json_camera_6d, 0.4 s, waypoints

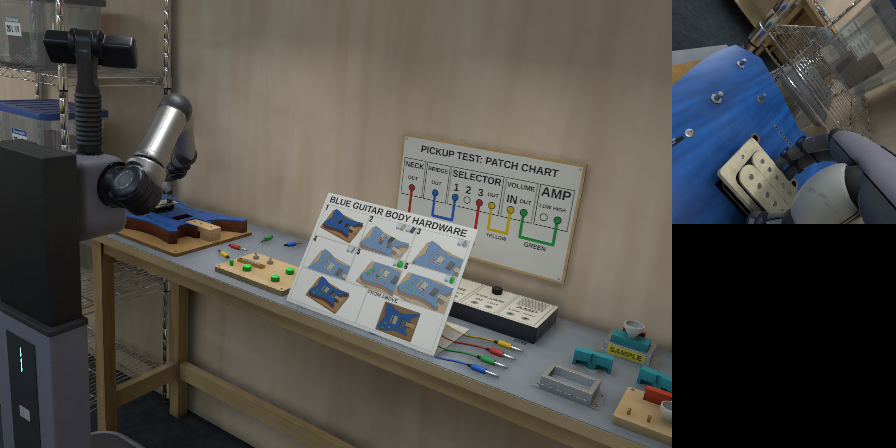R -577 -73 2101, -8 96 28, -81 -23 54, 40, tips 12 12 104, 20 65 105, 5 64 105, -8 36 47. Base. Camera 655, 8 -96 -28
{"arm": {"position": [-0.577, -0.073, 2.101], "rotation": [-0.577, 0.189, -0.794, -0.813, -0.226, 0.537], "gripper": 0.040, "thumb": [0.012, 0.012, 0.104], "index": [0.020, 0.065, 0.105], "middle": [0.005, 0.064, 0.105], "ring": [-0.008, 0.036, 0.047]}, "base": [0.000, 0.000, 0.000]}

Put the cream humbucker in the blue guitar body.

{"arm": {"position": [-0.579, -0.065, 2.104], "rotation": [-0.577, 0.189, -0.794, -0.813, -0.226, 0.537], "gripper": 0.025, "thumb": [0.014, 0.034, 0.100], "index": [0.019, 0.054, 0.103], "middle": [0.005, 0.053, 0.102], "ring": [-0.008, 0.036, 0.047]}, "base": [0.000, 0.000, 0.000]}
